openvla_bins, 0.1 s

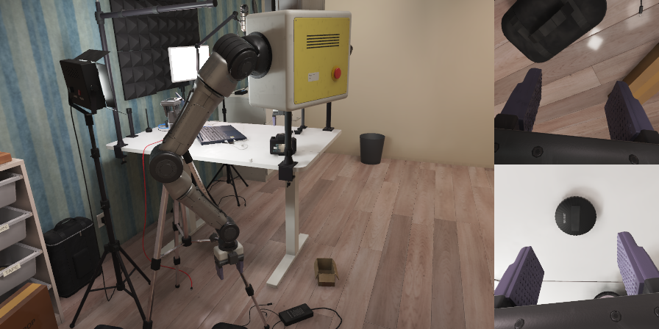R 196 -229 2017, 5 95 32, 97 4 -25, 76. L -62 388 1322, 5 94 32, 89 -18 41, 66. Base. Camera 1288, -4 -94 -33

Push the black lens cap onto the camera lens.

128 129 128 128 128 128 206 128 128 128 128 128 128 179 128 128 128
